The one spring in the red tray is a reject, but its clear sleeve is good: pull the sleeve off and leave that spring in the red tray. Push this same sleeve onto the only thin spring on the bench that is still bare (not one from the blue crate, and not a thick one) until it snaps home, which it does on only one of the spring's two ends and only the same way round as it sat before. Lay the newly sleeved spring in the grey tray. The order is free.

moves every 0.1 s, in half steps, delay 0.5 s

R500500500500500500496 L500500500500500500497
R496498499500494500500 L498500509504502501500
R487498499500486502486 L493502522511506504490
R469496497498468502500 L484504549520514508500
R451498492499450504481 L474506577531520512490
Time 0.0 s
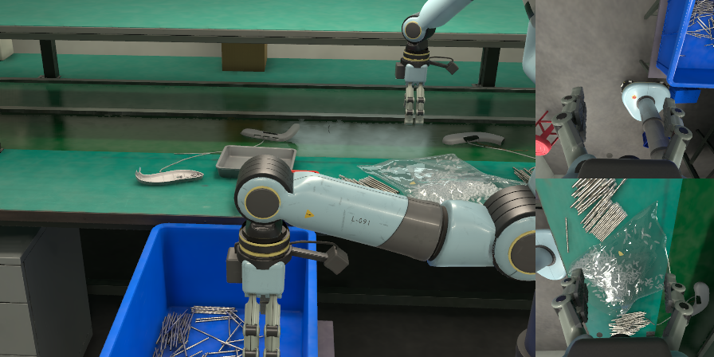C526 R592658674500600500505500600104e634544637 L498649438500600500505500600104e577605434

R431500486499438504500 L468502599540524514500
R416502482501432504481 L466496608547524516489
R404500472500432502500 L465486610549522520500
R397496467500434502484 L465476610550518522488
R393490462500440502500 L466466608550514522500
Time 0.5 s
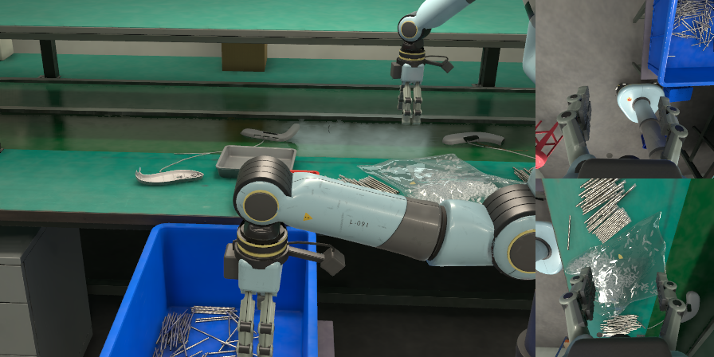C526 R588657674499600499489501599086e635547636 L496650445496599510512491599092e577605435

R393484462500444502488 L468458605552510521487
R397476461502448502500 L467448601552506523500
R399470461502450502490 L464440596552502523486
R401464460502454502500 L462432588554498523500
R403458460502456500491 L458424579556494523484
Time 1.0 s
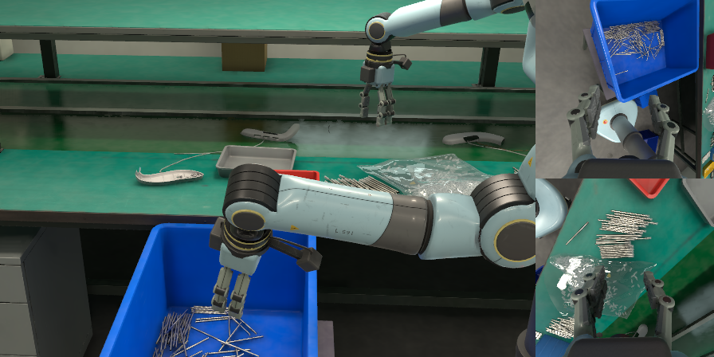C526 R565657668498600498435500576054e629568629 L487648473487586549534457584068e574603438

R407452459502460500500 L454420570556488523500
R411446458502460500493 L449416558556482521490
R417442459502462500500 L455430538546480514500
R422440462502466500497 L466448522533484509500
R437448467502472500500 L482470510519490504500
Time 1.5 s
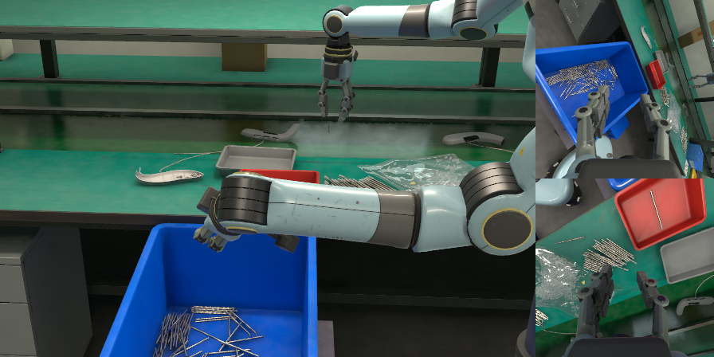C526 R539650658498600498409499540036e610579620 L478634497476552582547433557046e572601442

R458462476502480500500 L492486502509494502500
R479480486502490500500
R493490497
R500498500
hold
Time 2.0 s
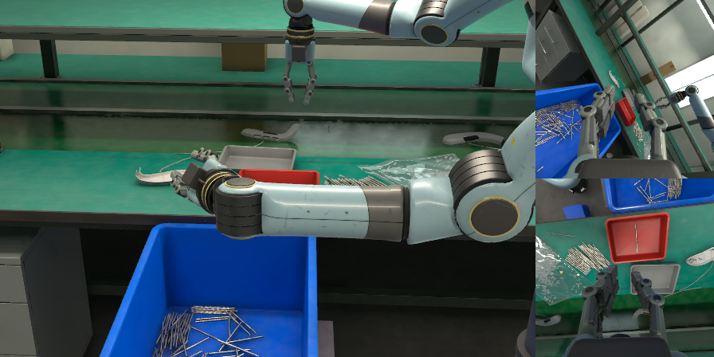C526 R517636647500600499400500508022e589580612 L467617509460514590551422535032e569598446

L500500500
R502502500 L500502500
R502510500e502512502 L502510500e498510500
R502522500e502524502 L502522500e500524500
R500534500e500538502 L502536500e500538500
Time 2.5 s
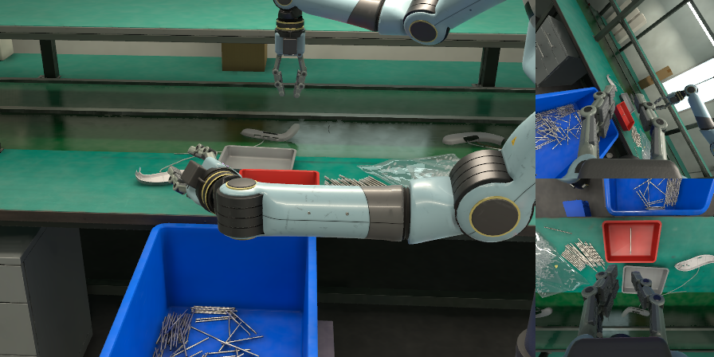C526 R512632645500600500400500501022e583578609 L467616509458512590551421535032e569598446

R500544500e500544500 L500542500e498542500
R500552500e500546498 L500552500e498544498
R500552498e500546498 L500550500e498542498
R500546500e500544500 L502546500e498542498
R502542500e502542502 L502542500e500542500
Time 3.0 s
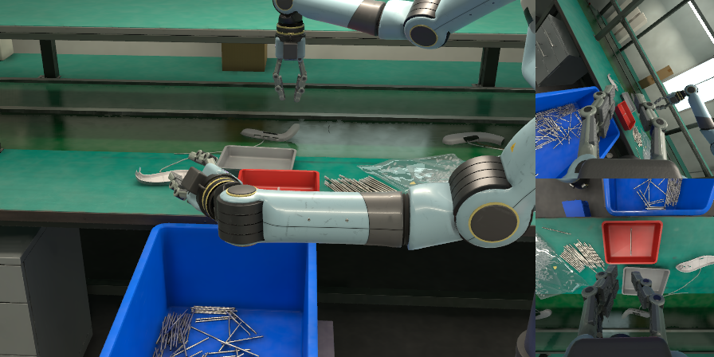C526 R513635645500600500400500501022e583581609 L467620509458512590551421535032e569600446

R502538500e502542502 L502540500e500542500
R502540500e500542502 L500540500e498542500
R500538500e500542502 L500540500e498542500
R500542500e500542502 L500542500e500544500
R500540500e500544502 L502540500e500544500
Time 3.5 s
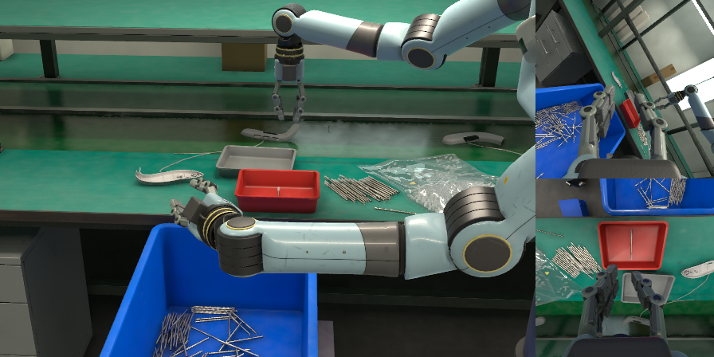C526 R512648645500600500400500501022e583592609 L467632509458512590551421534032e569611446

R502542500e500544502 L502542500e500544500
R502538500e500542502 L502540500e500544500
R500540500e500542502 L500540498e500544500
R500540500e500544502 L500540498e500544500
R500542498e500544502 L500542500e500546500
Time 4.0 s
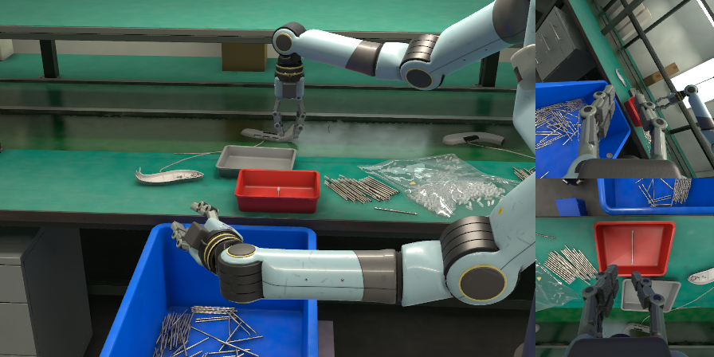C526 R512659645500600500400500501022e583603609 L467643509458512590551421535032e569622446

R500542498e500544502 L502542500e500546500
R500542500e500544502 L502542500e500546500
R500540500e501544504 L500540500e500546500
R502536500e503544503 L500538500e500546500
R502530500e503542505 L500528500e500546502
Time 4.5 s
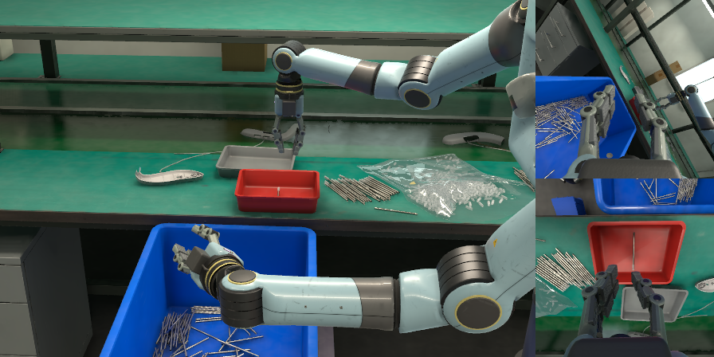C526 R513671645500600500400500501022e583616609 L467655509458512590551421535032e569636446

R500520500e501530506 L502518500e502536500
hold
hold
R502498500
hold
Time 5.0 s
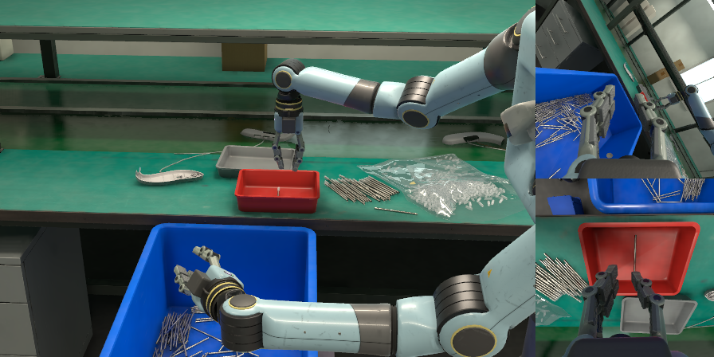C526 R513680645500600500400500501022e583625610 L467664509458512590551421535032e569645446

hold
R496514499
R492528500500500502497
R484546500498502502500
R479556498
R477562497500502502500
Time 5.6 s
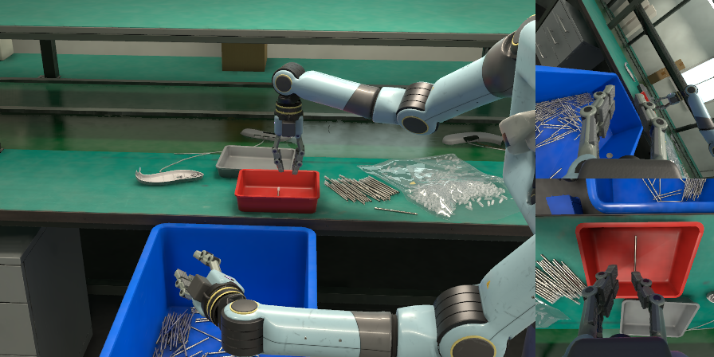C526 R512682645500600500400500501022e584629611 L467666509458512590551421535032e570650447

R479562496500502502500
R485550499500502502500
R492536500500502502497
R498522500
R500514498
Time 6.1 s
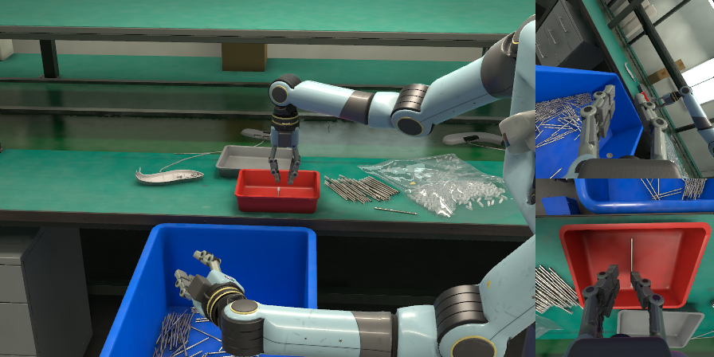C526 R509690645499600499400499502019e579629607 L467666509458512590551421535032e570650447

R500508500
hold
hold
R500508500500500502492
hold
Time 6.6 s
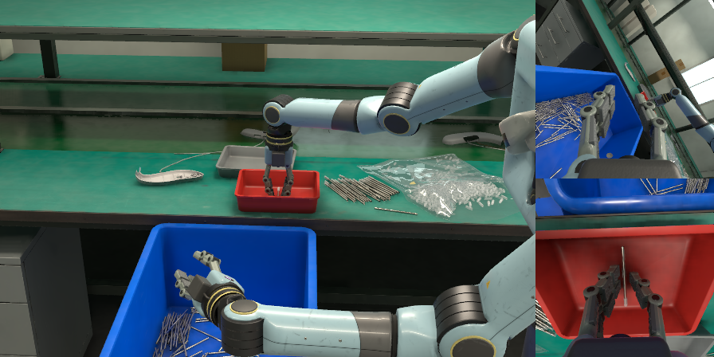C526 R506702645498600499400498504016e572627603 L467666509458512590551421535032e570650447

hold
R500508498
R500508498
hold
R500508498498500500497
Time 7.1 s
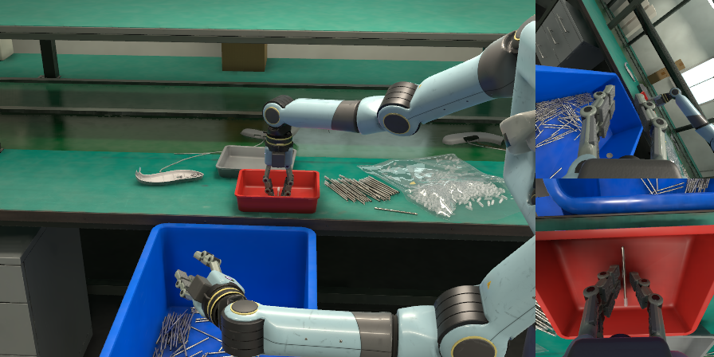C526 R506702645498600500400498504016e572627603 L467666509458512590551421534032e570650447

hold
hold
hold
R500508498
hold
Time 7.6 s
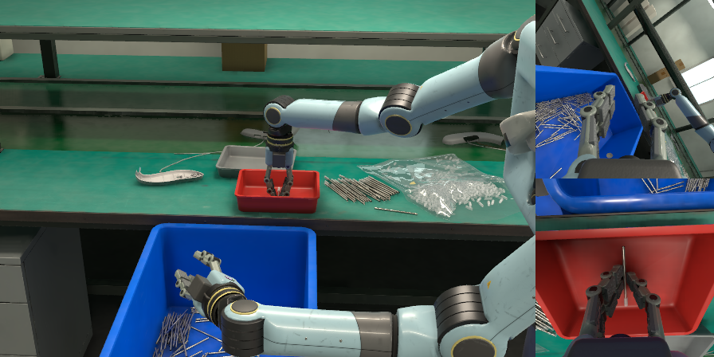C526 R507702645498600501400498504006e573627603 L467666509458512590551421535032e570650447

hold
R500506498
R500500498
R500490498
R502480498
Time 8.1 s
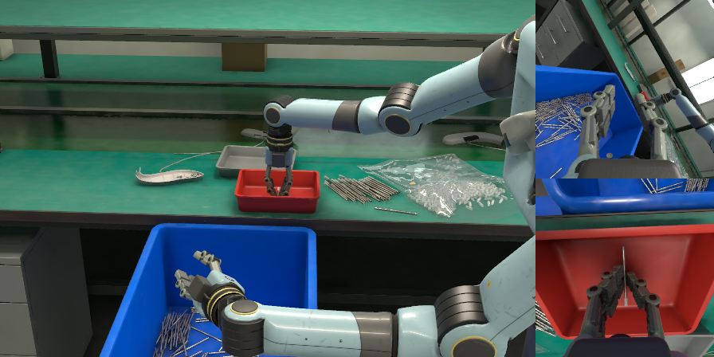C526 R506702645498600500400498504004e573627603 L467666509458512590551421535032e570650447

R502476500500498500508
R502476500
hold
L500500498
hold
hold
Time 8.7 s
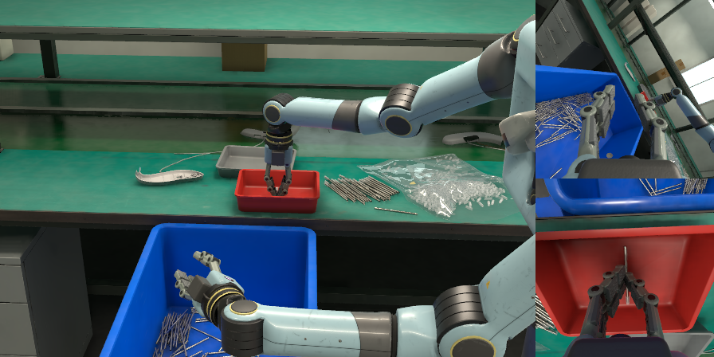C526 R506700645498600500400498504000e574628604 L467666509458512590551421535032e570650447

R500502500500500500503
R498506500500500500509
R496510499
R495512497
R498516498
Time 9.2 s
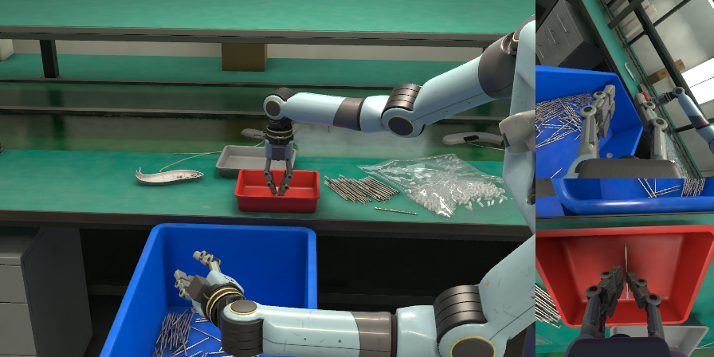C526 R506697645498600500400498503006e575628604 L467666509458512590551421535032e570650447

R500518500
R500516500
R500512500
hold
hold
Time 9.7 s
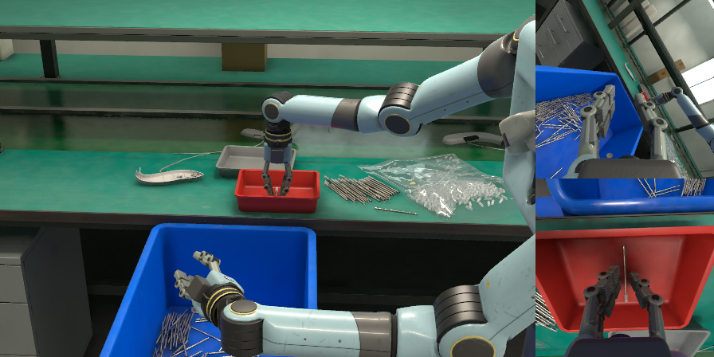C526 R505700645498600500400498503015e572627603 L467666509458512590551421535032e570650447

hold
R500508500500498500492
hold
hold
hold
hold
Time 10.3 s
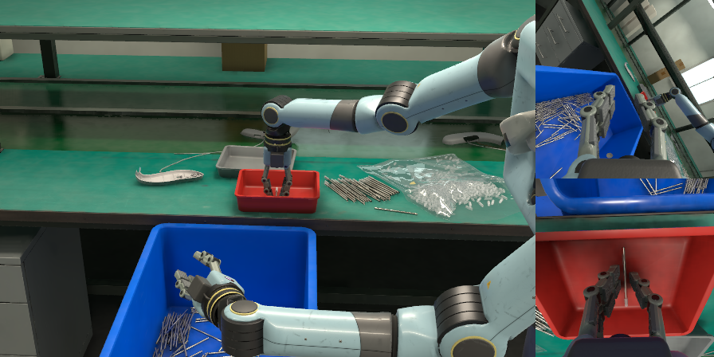C526 R505702645498600500400498504015e571626603 L467666508458512590551421535032e570650447

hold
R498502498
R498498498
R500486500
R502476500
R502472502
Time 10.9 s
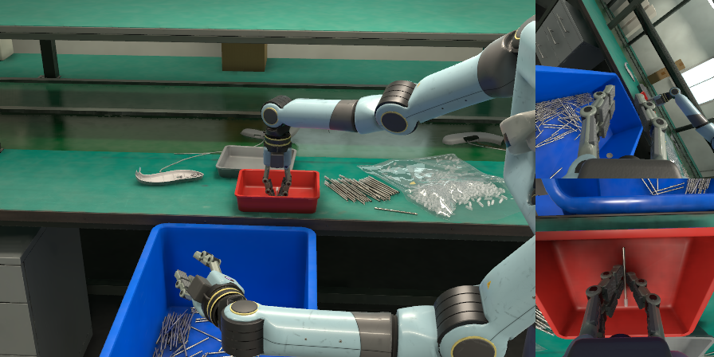C526 R506702645499600500400499503006e571626602 L467666508458512590551421535032e570650447

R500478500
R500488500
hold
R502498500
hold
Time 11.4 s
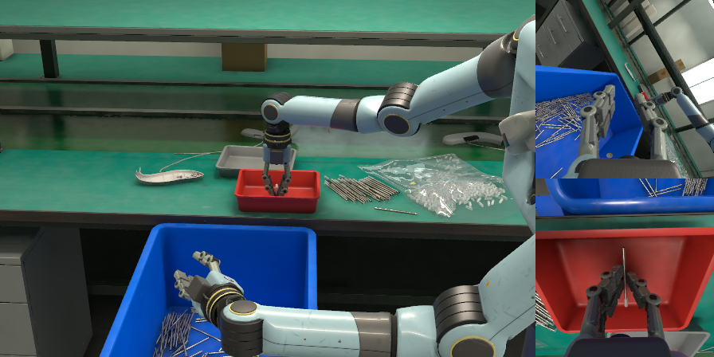C526 R505699645498600500400498503006e572627603 L467666509458512590551421535032e569650447

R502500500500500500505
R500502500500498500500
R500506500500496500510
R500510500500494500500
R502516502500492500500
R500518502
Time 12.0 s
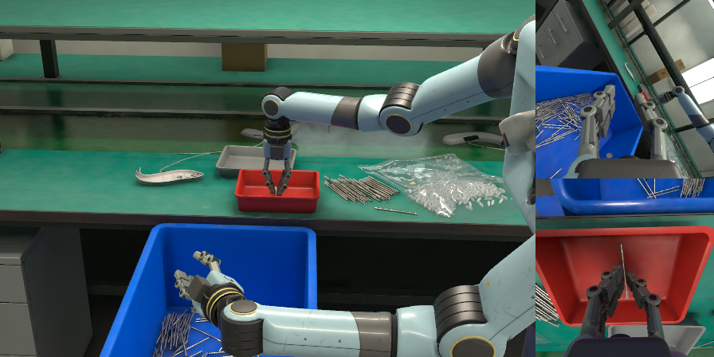C526 R505697645498600500400498503005e573627604 L467666509458512590551421535032e570650447

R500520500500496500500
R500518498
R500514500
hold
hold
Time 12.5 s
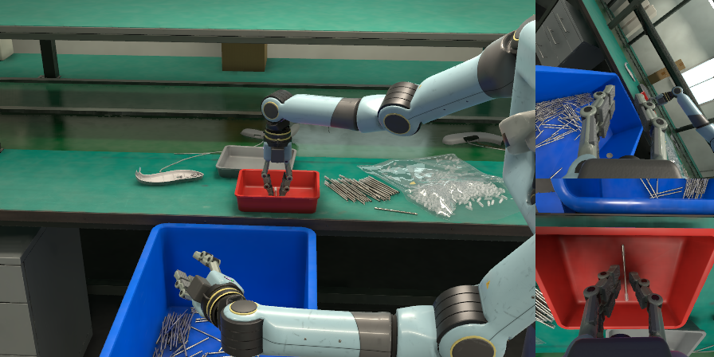C526 R505699645499600500400499499015e572627603 L467666509458512590551421535032e570650447

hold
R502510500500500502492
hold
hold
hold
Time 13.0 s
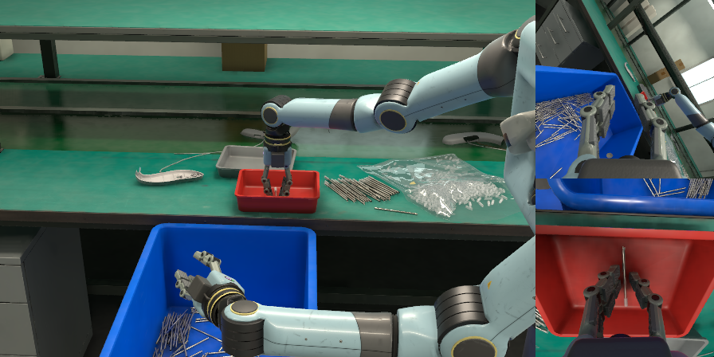C526 R505702645499600500400499497015e570625602 L467666508458512590551421534032e570650447

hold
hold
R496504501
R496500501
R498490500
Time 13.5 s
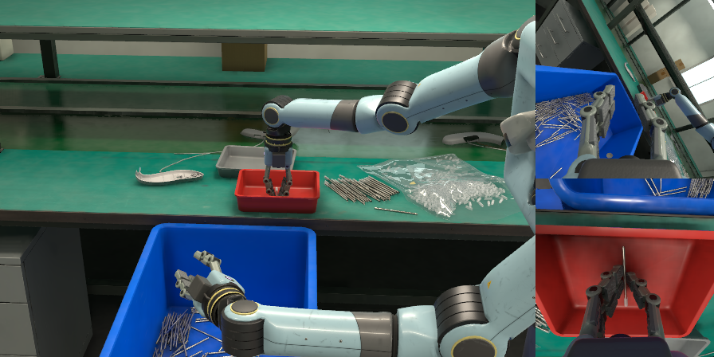C526 R506702645499600500400499497006e571626603 L467666509458512590551421534032e569650447

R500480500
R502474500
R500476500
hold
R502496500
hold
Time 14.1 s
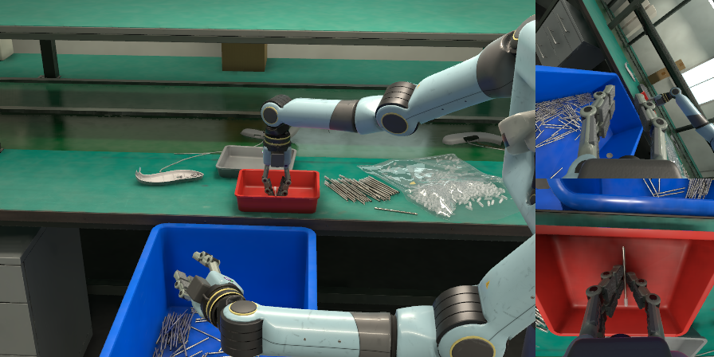C526 R505700645498600501400498497005e572627603 L467666508458512590551421535032e569650446

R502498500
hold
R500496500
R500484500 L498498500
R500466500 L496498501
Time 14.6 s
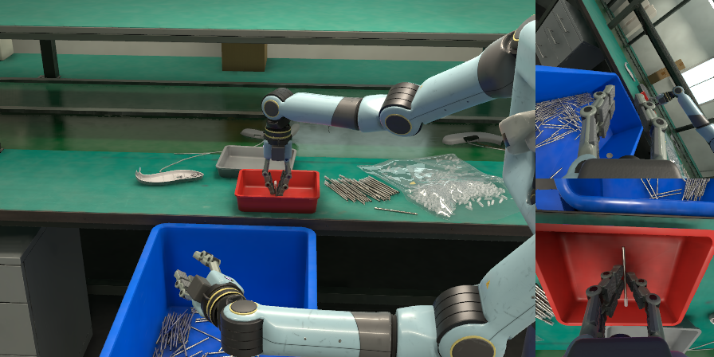C526 R505697645498600500400498497005e574627604 L467666509458512590551421535032e570650447

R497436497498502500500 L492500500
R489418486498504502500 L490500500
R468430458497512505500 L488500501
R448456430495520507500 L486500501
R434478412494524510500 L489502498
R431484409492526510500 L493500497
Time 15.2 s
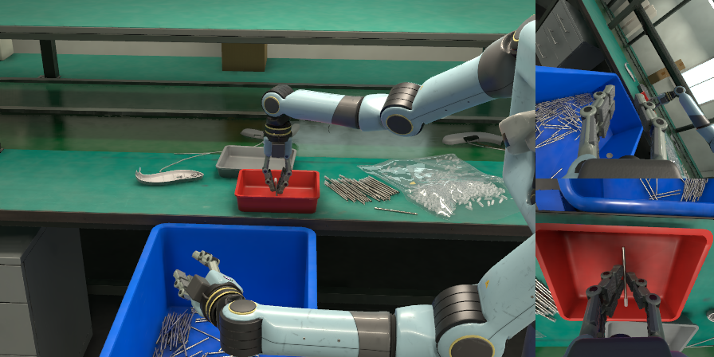C526 R505694645498600500400498497005e574627605 L466666509458512590551421535032e569650447

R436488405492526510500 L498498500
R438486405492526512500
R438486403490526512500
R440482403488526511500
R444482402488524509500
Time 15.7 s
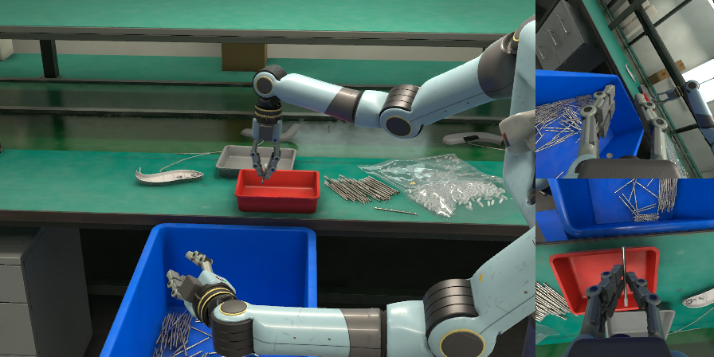C526 R496680633493600498401493510005e572628602 L463666509458512590551421534032e565647446

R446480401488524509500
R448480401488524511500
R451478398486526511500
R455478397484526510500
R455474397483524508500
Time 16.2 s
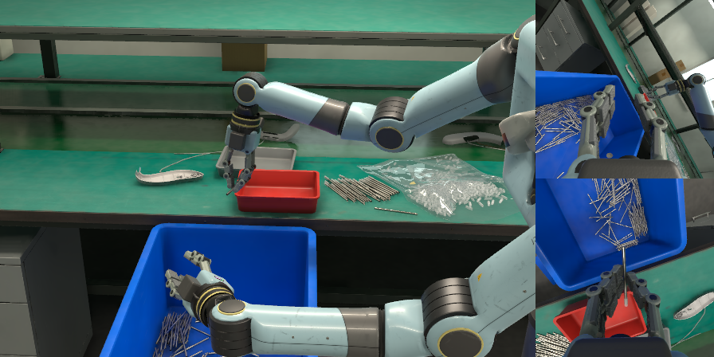C526 R479677608482598493407486533005e565631589 L463666509458512590551421535032e565647446

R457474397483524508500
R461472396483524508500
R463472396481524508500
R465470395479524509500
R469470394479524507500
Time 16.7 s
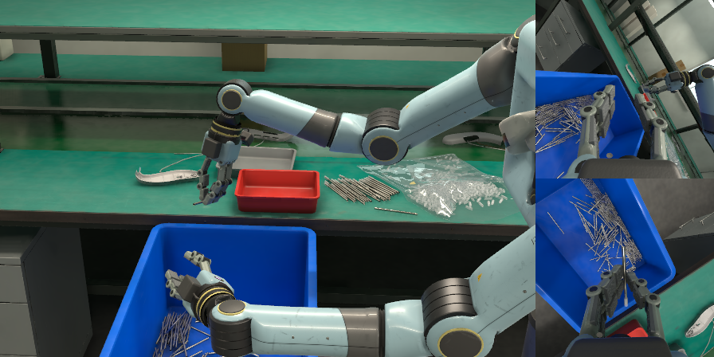C526 R465671580471595486420484557005e558631573 L463666509458512590551421535032e565647446

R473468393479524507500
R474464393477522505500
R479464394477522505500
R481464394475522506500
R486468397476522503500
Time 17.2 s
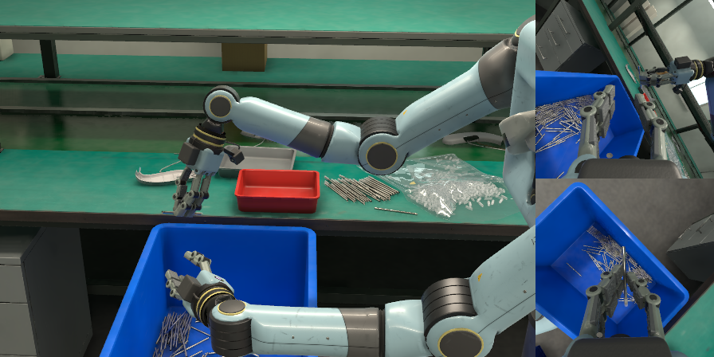C526 R456665556462590479433489574005e554631561 L463666509458512590551421535032e565647446

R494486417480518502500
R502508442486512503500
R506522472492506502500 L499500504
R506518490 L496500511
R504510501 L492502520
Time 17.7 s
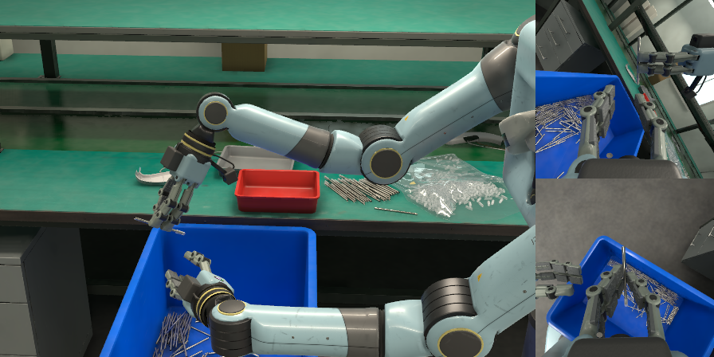C526 R449656528453583470450503587005e553629547 L463666509458512590551421535032e565647446

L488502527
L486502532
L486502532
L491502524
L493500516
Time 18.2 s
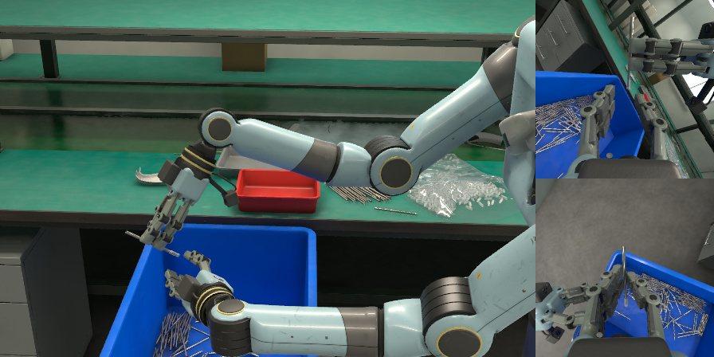C526 R449657515449579466459512590005e555631539 L462666510458512590551421535032e564645447

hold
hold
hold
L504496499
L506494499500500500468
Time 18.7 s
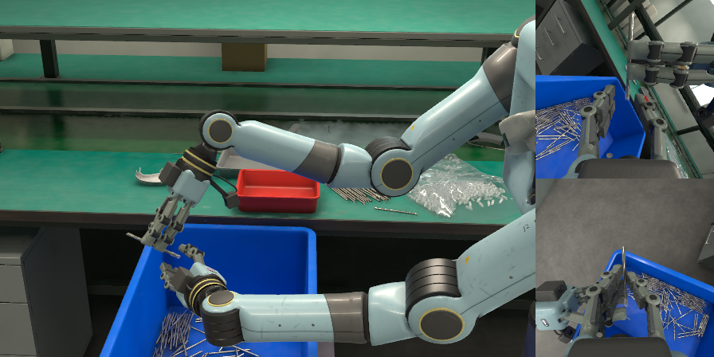C526 R449658516449579466459512590005e555631539 L459667517458512590551421534032e559641450

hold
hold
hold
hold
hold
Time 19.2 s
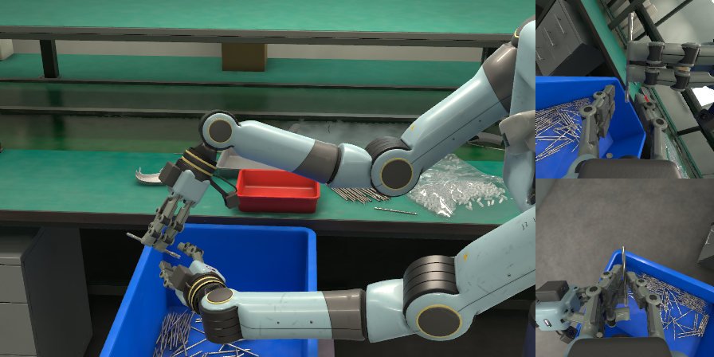C526 R449658516449579466459512590005e555631539 L459667518458512590551421535028e559641451

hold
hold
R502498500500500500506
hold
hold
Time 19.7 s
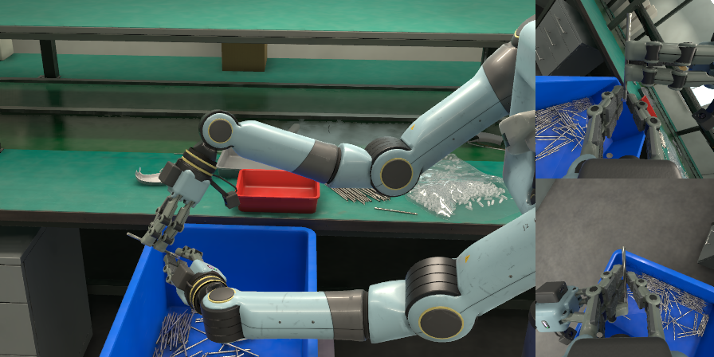C526 R449658516449579466459512590005e555631539 L459667518458512590551421535006e560641451

hold
hold
hold
R500500498
R500502498498500500488
hold
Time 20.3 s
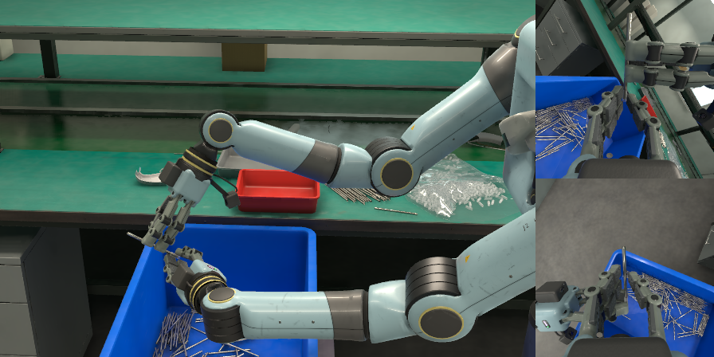C526 R449657516449579466459512590012e555631539 L459667518458512590551421535006e560641451

R500500502500500500500
hold
hold
hold
hold
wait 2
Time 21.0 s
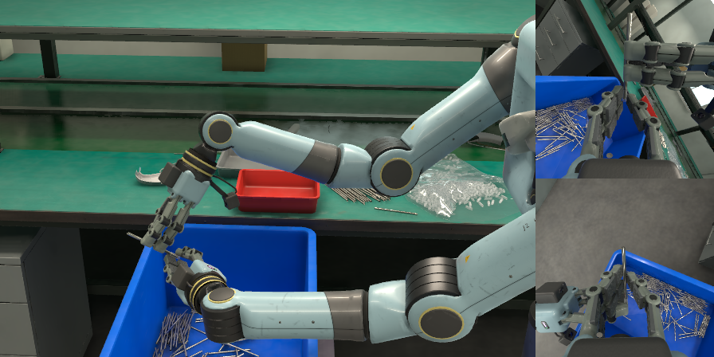C526 R449658516449579466459512590005e555631540 L459667518458512590551421535006e560641451

hold
R502498500
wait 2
R498494498
R493490495
R487484495
R482480492
R478476493
R476472491
R478472493
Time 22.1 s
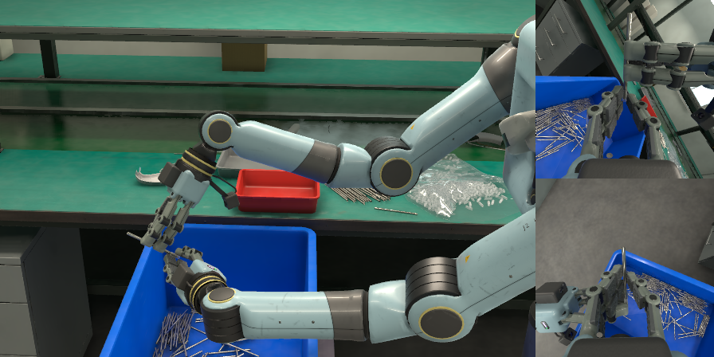C526 R449658515449579466459512590005e555631539 L459666518458512590551421535006e560641451

R482476494 L509510502
R487480497
L504504501500502498500
hold
hold
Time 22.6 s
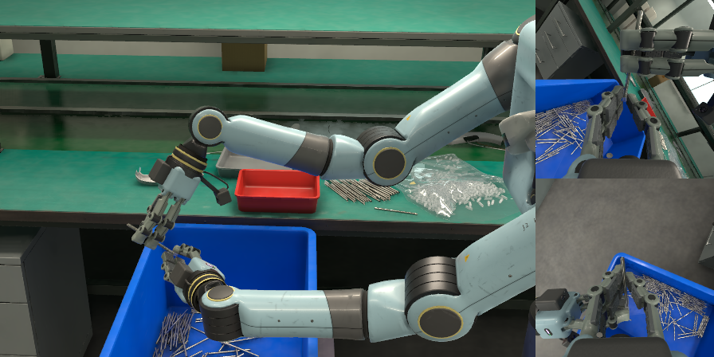C526 R445656514450580466459512590000e552626539 L458665518457511590552422535006e559641451

R500498500500500500512
hold
hold
hold
hold
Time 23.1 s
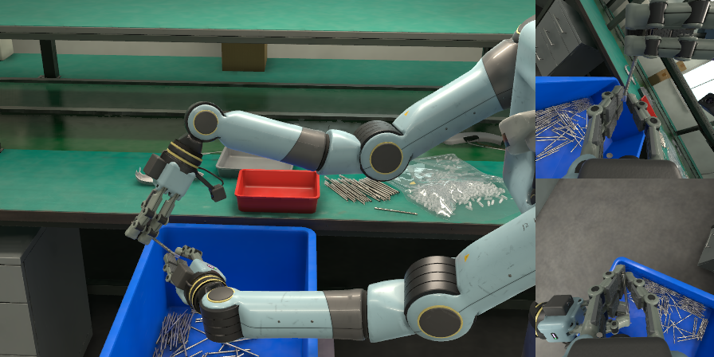C526 R443653513449579466459512590000e550623539 L459666518459512590551421534006e559641451

hold
R507502503500498502500
R511504504
R515510505499498504500
R520512506499498506500
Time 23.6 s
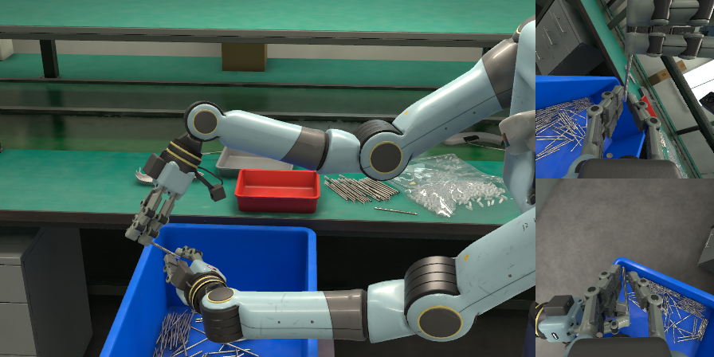C526 R443653513449579466459512590012e550623539 L459667518459512590551421534005e559641451

R522514507499498506500
R522512507
R518510506499500504500
R513508503
hold
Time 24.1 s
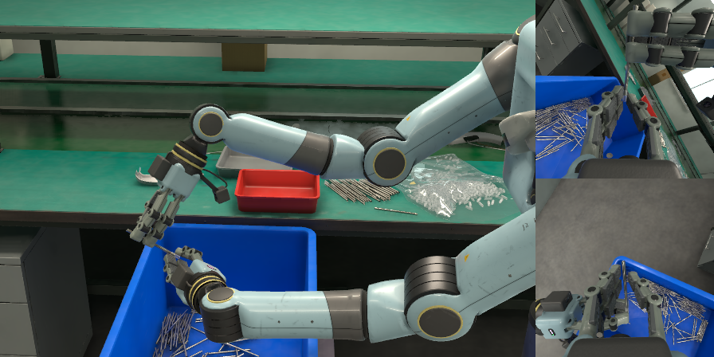C526 R446655514447577465457511590012e553628540 L459667518459512590551421534005e559641451

R504500499500498500500
hold
hold
R500500502
hold
